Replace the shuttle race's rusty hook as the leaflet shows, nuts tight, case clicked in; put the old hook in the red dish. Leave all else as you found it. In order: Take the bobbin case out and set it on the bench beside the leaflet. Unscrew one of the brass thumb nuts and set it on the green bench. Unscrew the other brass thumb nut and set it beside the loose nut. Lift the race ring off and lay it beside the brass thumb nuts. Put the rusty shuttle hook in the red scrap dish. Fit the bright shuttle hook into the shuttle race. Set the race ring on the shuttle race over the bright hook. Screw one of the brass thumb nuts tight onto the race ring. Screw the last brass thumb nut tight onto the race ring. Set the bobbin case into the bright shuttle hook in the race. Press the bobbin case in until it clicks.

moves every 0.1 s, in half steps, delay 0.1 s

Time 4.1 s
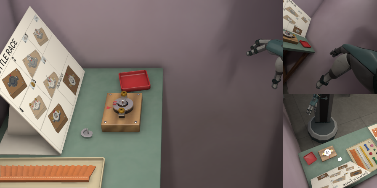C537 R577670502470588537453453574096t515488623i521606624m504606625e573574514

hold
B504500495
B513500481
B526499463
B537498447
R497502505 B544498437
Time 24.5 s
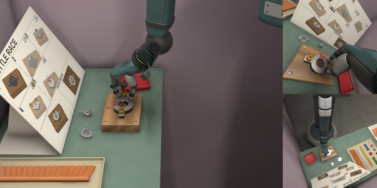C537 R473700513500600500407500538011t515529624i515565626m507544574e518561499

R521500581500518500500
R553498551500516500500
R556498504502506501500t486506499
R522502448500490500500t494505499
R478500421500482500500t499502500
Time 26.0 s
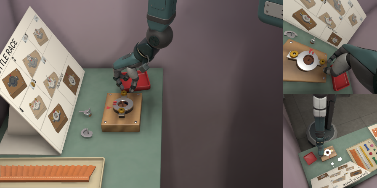C537 R478699523500600500411500546009t514530624i515564625m507544574e521561505

R500500500
hold
R508500495
R525500494
R518500471500496500500
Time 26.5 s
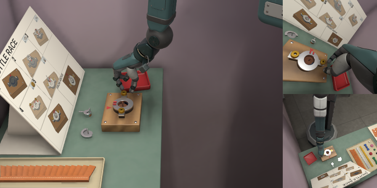C537 R479700522500600500411500545010t515529624i515564625m507544574e521560505

R487500433500486500500
R455500435500482500500
R438502467
R454498526500502500500i501495499
R499498574499514502500i500499500
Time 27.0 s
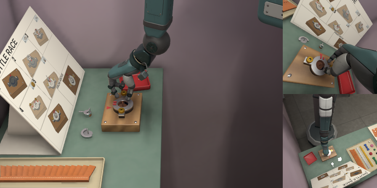C537 R471699513500600500407500538010t515529624i515565625m507544574e518561499

R542500570499518502500
R563500527t491502499
R541498475502498501500t487508498
R500500427501484498500t496503499
R458500430501482498500t498501500
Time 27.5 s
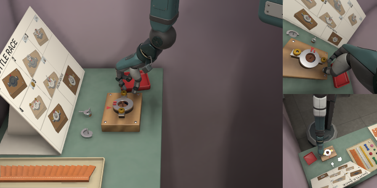C537 R480699519500600500410500544011t516529624i515566626m507544574e520560502

R441502469
R456498527500502500500t501500500i501495499
R500500573500514500500i500499500
R540500569500516500500
R562498528502510501500t491501500
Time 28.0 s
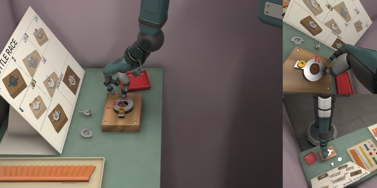C537 R473700521501600500410501543014t531525624i515564625m507544574e520561504

R541498475501498503500t487508499
R501502426500486500500t496503500
R460500431500482500500t498501500
R440502471
R455498529500502500500i501495499
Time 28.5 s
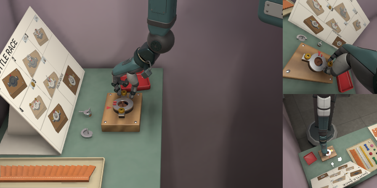C537 R475699513500600500408500538011t515530624i515566626m507544574e518561499

R500500573498514499500i500499500
R541500567500516500500
R563498527502510501500t491501500
R542498476502498501500t487507499
R501502428500486500500t497503499
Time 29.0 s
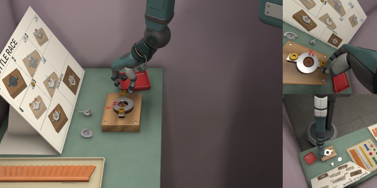C537 R480699522500600500411500546012t517528625i515565626m507544574e521560504

R458500430500482500500t499501500
R441502469t501500500i501492498
R456498530500502500500
R501500575500514500500i500499500
R532500571500516500500
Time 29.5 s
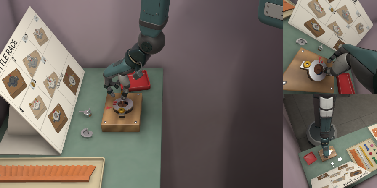C537 R471699517500600500408500540010t518529625i515564625m507544574e519561502

R539498533t491501500
R522498499t487509499
R505502473500496500500
R491500469500494500500t498501500
R492500479500494500500
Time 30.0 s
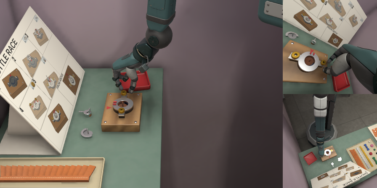C537 R476699520500600500410500544010t515530625i515564626m507544574e520560503

R496500491
hold
hold
Rt501506500i501494500
Rt501505499i501495499
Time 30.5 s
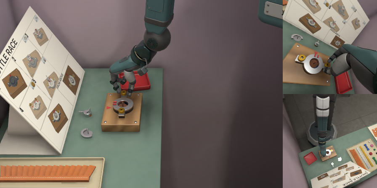C537 R475699518500600500409500542010t514529625i515564626m507544574e519560502

Rt501509498i501491498m500499497
Rt501511496i501490496m500500497
Rm500500497
R500494500t501512497i502489497m500500497
R500488500i502490497m500500497
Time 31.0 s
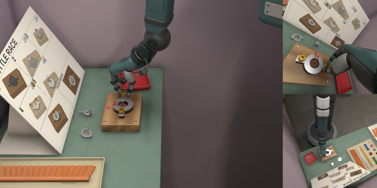C537 R476699518500600500409500542006t515532624i516561625m507544571e519560502

R500484500m500500497
R500482500m500500497
R500488500
Rm500500497
hold
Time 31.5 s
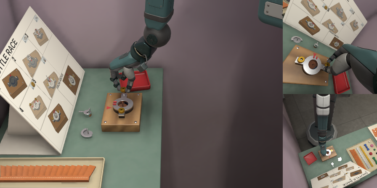C537 R476696518500600500409500542005t515532625i516561625m507544567e519557502

Rm500500497
R500498500
R500492500
R500486496500498500500m500501499
R500484481500496500500
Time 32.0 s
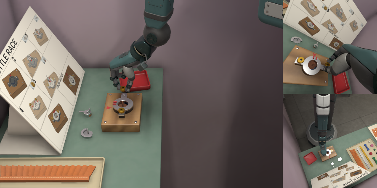C537 R475694518500600500409500542005t515532625i516561625m507544563e519555502

R502486462500492500500
R501490440500488500500
R502496424500484500500
R502500408500480500500
R500500400500478500500
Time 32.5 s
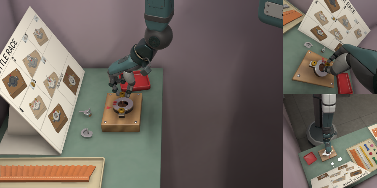C537 R476692502500600501405500530006t515532625i516561625m507545563e516552493

R501500398498478499500
R501502405498480499500
R500508423500484500500
R500518442499488502500
R501536463500492500500
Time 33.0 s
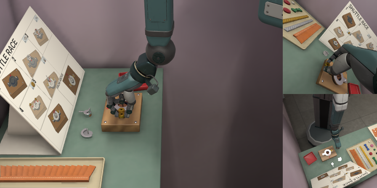C537 R476694480500600500401500514006t515533625i516561625m507545563e512554479

R500554481
R500564493
R501562498
R500548500
R500532500
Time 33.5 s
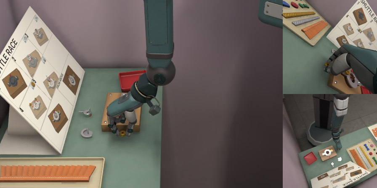C537 R476709478500600500401500513006t515533625i516561625m507545563e513568477

R500518500
R500512500t501508498i500492498
Rt500503499i500497499
R502502501500500500500t500499500i500501500
Rt500497500i500503500
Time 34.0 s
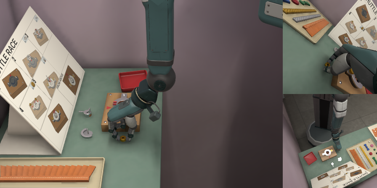C537 R476711478500600500401500513007t515532625i516562625m507545563e514571477

Rt500496500i500504500
hold
hold
R500502500t500497500i500502500
Ri500502500
Ri500503500
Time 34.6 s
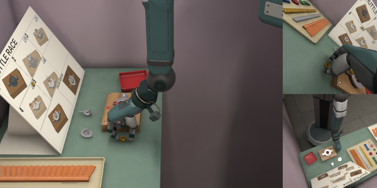C537 R476711478500600500401500513012t515528624i516566625m507545563e514571477

hold
Rm499498511
Rt501504500i500497500
Rt501508499i500493499m500499506
R502494501t501511498i501490498m500500497
R502486501m500500497
